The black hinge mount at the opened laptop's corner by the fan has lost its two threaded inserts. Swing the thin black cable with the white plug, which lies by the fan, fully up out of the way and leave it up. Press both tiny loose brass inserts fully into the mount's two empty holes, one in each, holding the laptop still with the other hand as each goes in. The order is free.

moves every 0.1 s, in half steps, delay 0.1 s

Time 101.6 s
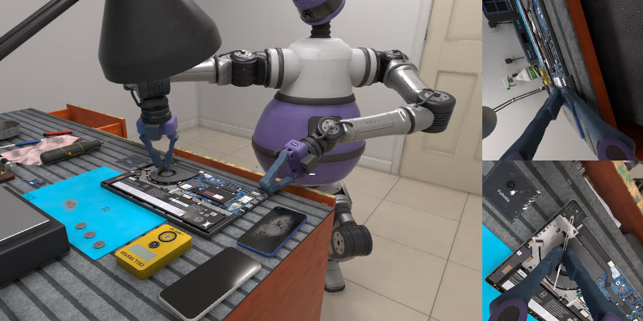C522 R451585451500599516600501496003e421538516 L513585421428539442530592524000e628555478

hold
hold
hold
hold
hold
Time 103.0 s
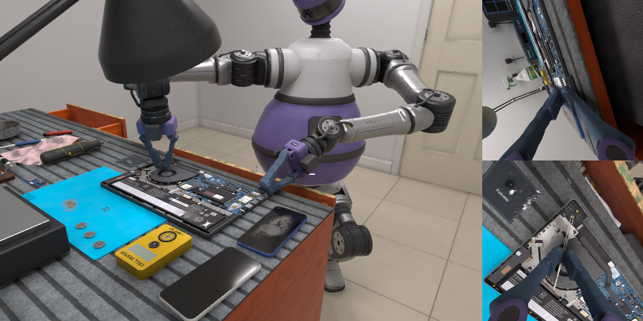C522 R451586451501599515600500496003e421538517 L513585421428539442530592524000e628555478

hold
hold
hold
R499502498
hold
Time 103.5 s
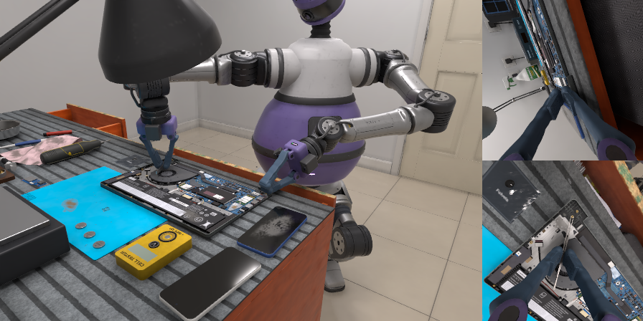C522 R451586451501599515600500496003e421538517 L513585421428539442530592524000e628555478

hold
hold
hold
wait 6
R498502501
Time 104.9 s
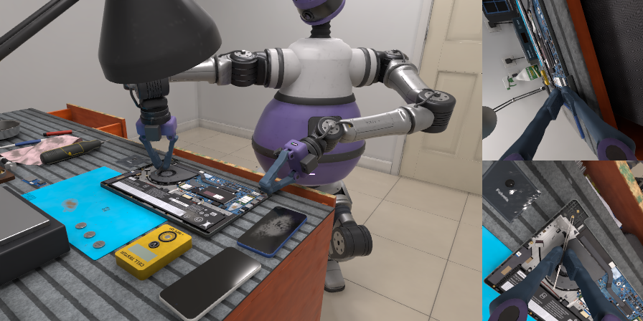C522 R451586451501599515600500496003e421538517 L513585421428539442530592524000e628555478

hold
hold
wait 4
R500502500500500500506
hold
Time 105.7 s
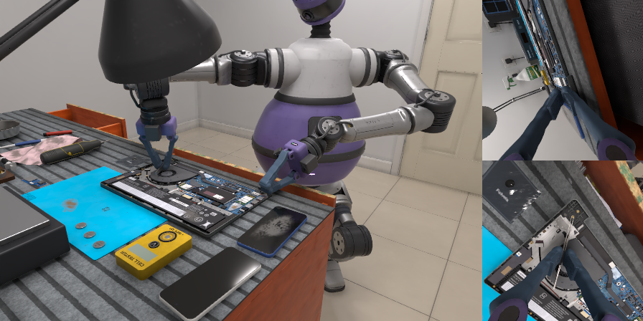C522 R451586451501599515600500496003e421538517 L513585421428539442530592524000e628555478

hold
hold
R499500498503500501500
R501502497506500500500
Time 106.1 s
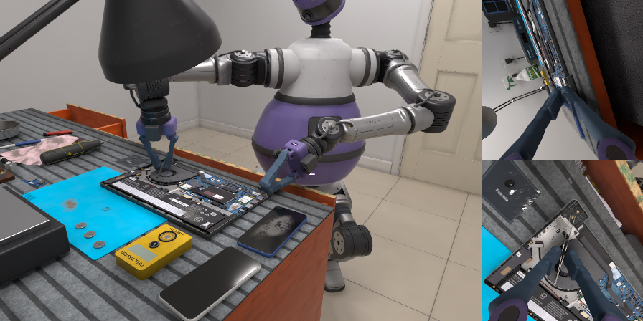C522 R451586451501599515600500496008e421538517 L513585421428539442530592524000e628555478

R501504497506500500500
R501504497506500500500
R501504497506500500500
hold
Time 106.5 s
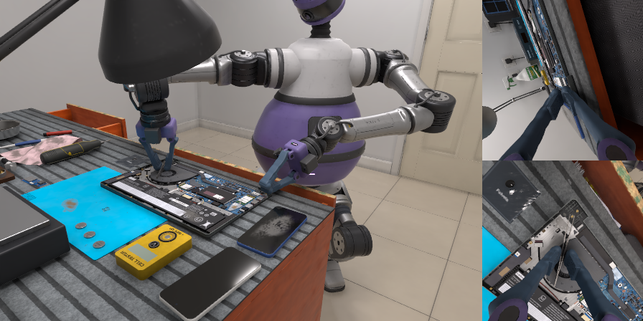C522 R451587451501598521600500496008e422539514 L513585421428539442530592524000e628555478

hold
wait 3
R499500498500500500492
hold
hold
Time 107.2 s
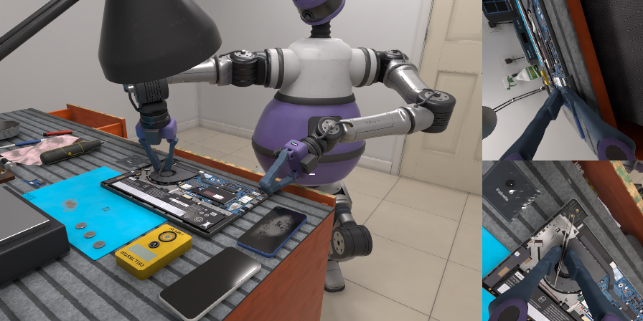C522 R451587451501598521600500496008e422539514 L513585421428539442530592524000e628555478

hold
hold
hold
R500498500
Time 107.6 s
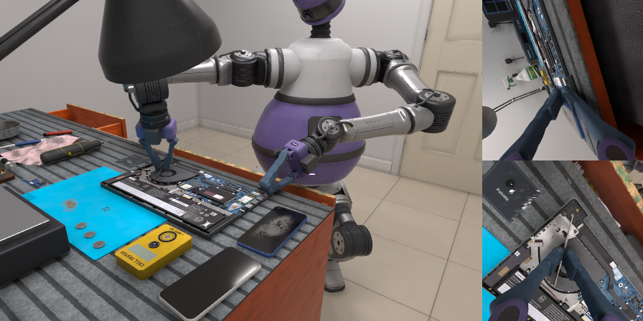C522 R451587451501598521600500496001e422539514 L513585421428539442530592524000e628555478

R500494500
R499490498498492501500
R499486498494480500500
R499482498489466498500
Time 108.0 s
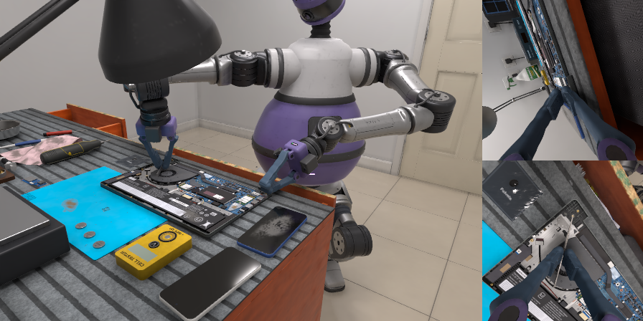C522 R451585450500598519600500501001e422539514 L513585421428539442530592524000e628555478

R501478496484454497500
R504476492482442496500
R507474491480432492500
R511478490481428488500
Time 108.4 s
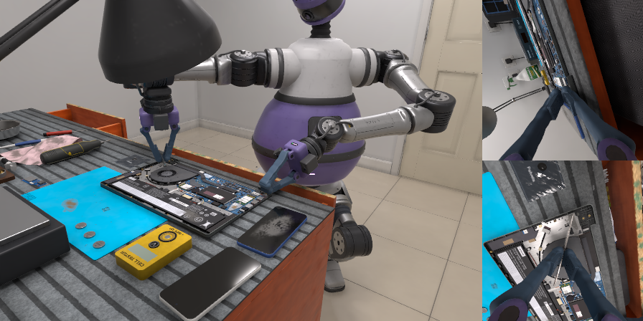C522 R452580449497600506592500539001e421537517 L513585421428539442530592524000e628555478

R513484489479426484500
R513492489483428483500
R513500489487432481500
R512508491489438483500
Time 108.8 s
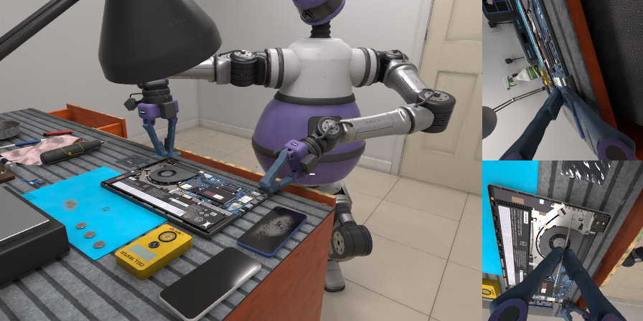C522 R455577447510599494558499582001e419535523 L513585421428539442530592524000e628555478

R507510495492446484500
R504510499493460488500
R502510499497480492500
R502508499499492498500
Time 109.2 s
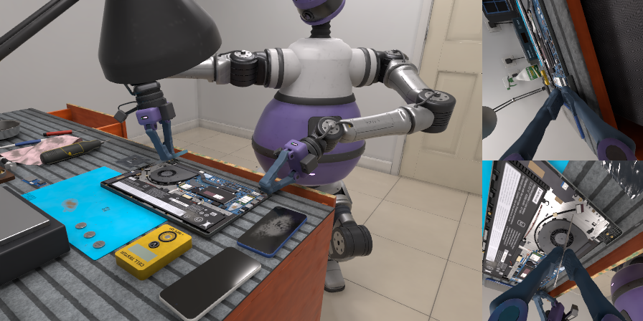C522 R456579446523597494525500597001e419535525 L513585421428539442530592524000e628555478

hold
hold
hold
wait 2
R500504500
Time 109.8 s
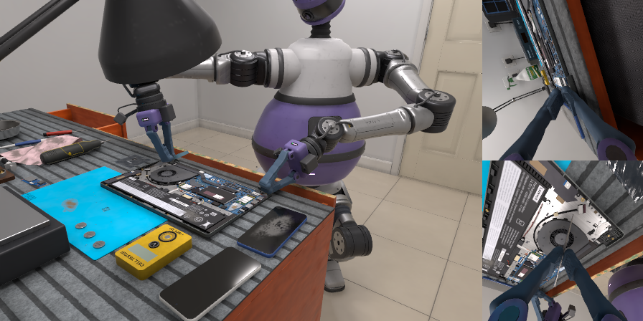C522 R456579446523597494524500597001e419535525 L513585421428539442530592524000e628555478

R501508502
R503510501
R503512501
R501512502
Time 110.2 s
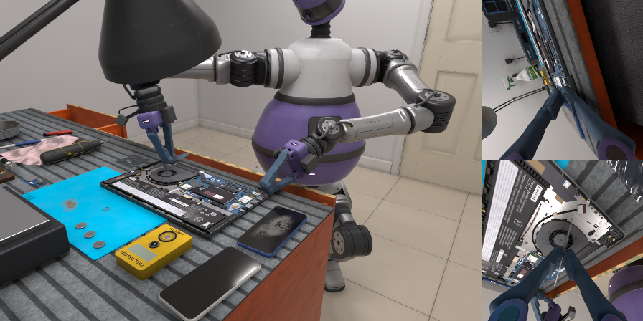C522 R457581447523597494524500597001e419535526 L513585421428539442530592524000e628555478

R498508501
R496504501
R492502501
R492502501
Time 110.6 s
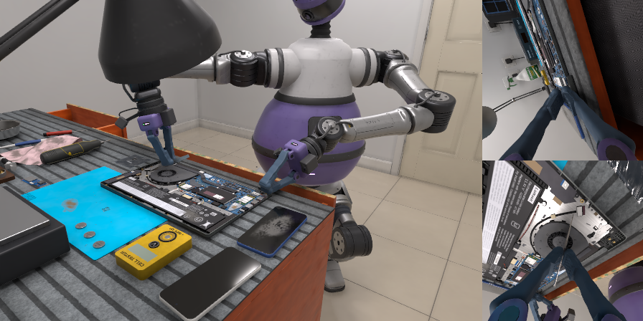C522 R456582447523597494524500597001e419535526 L513585421428539442530592524000e628555478

R494500500
R494500500
R492502503
R494506502502500506500
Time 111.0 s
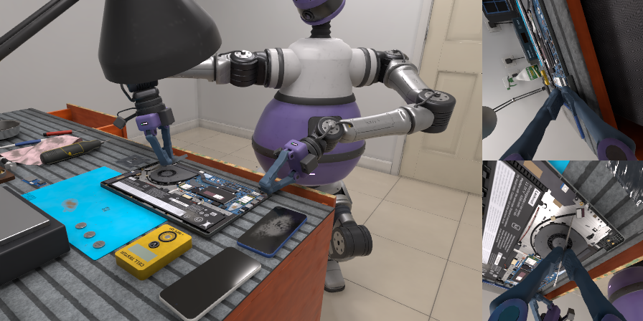C522 R455582447524597494523500597001e419534527 L513585421428539442530592524000e628555478

R496510499504500511500
R497510499505500515500
R496512499503500514500
R496510499501500508500
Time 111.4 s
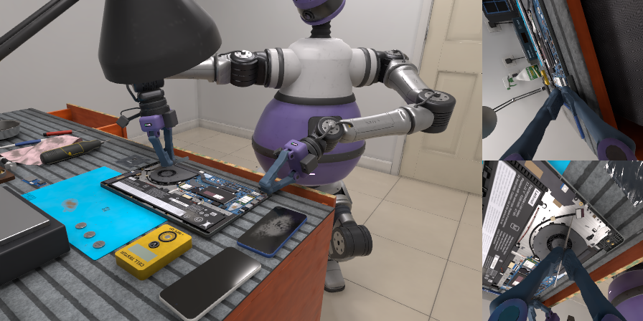C522 R456583447516599496523500597001e419535524 L513585421428539442530592524000e628555478

R494512502
R494514502
R494514502503502501500
R494516500
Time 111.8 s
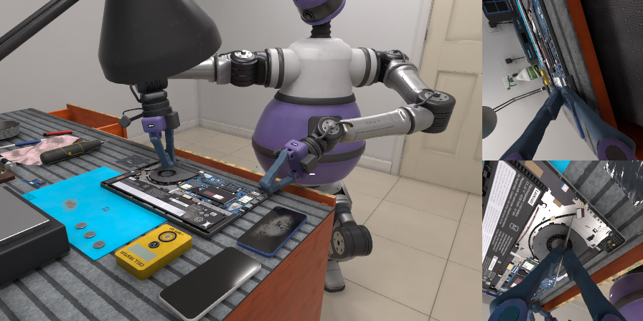C522 R456584447514599496523501597001e419536524 L513585421428538442530592524000e628555478

R494518500
hold
hold
hold
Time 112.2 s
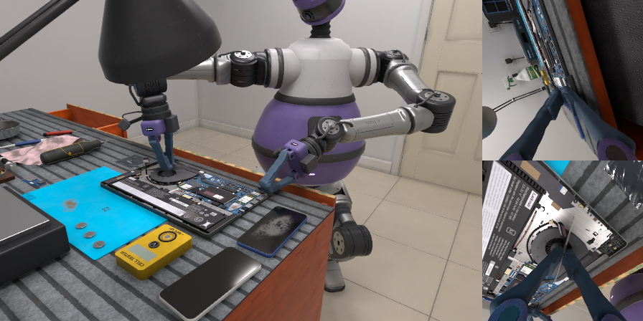C522 R455586447513599497524500597001e419536524 L513585421428539442530592524000e628555478

hold
hold
R500506500
R500510500
hold
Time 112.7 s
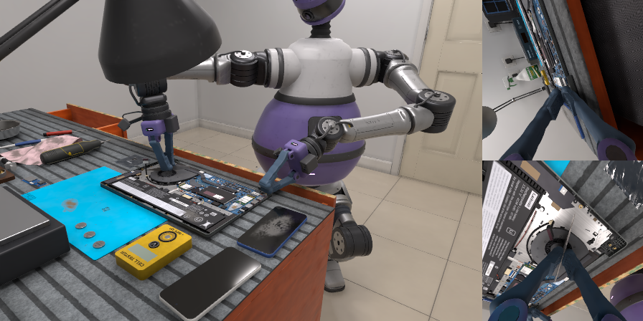C522 R455586447513599497524500597001e419536524 L513585421428539442530592524000e628555478

hold
hold
hold
R498496494
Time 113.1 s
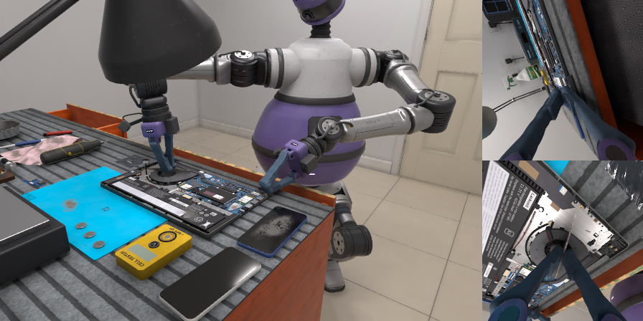C522 R455587447513599497524500597001e419536524 L513585421428539442530592524000e628555478

R498490490
R501484485
R503482484
R504484482
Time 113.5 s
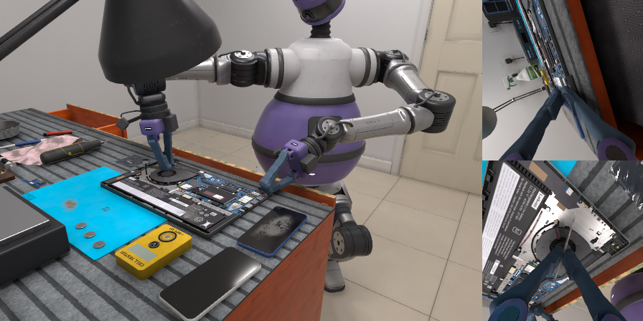C522 R455584445514599497524500597001e420536522 L513585421428539442530592524000e628555478

R505488479
R503494480
R503498480
R502502482
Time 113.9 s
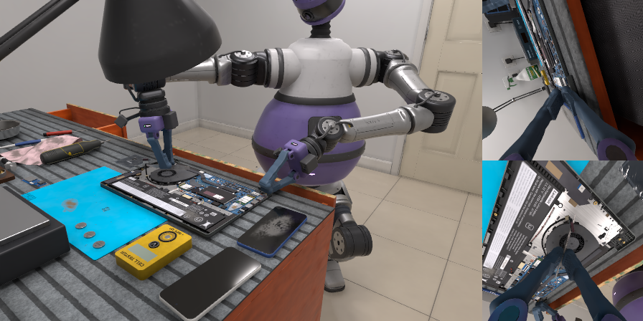C522 R456582441514599497524500597001e421538517 L513585421428539442530592524000e628555478

R503504486
hold
hold
hold
hold
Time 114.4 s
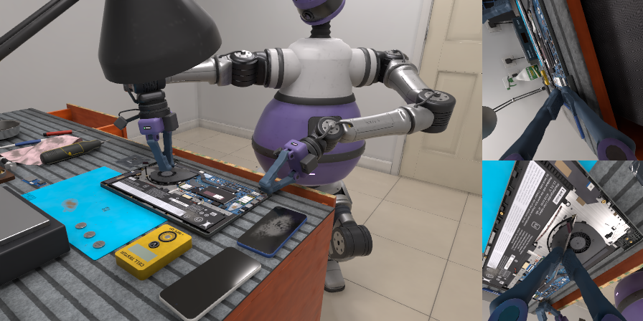C522 R457582439514599497524500597001e422539515 L513585421428539442530592524000e628555478

R498500505
R498498511
R506498511
R515500507
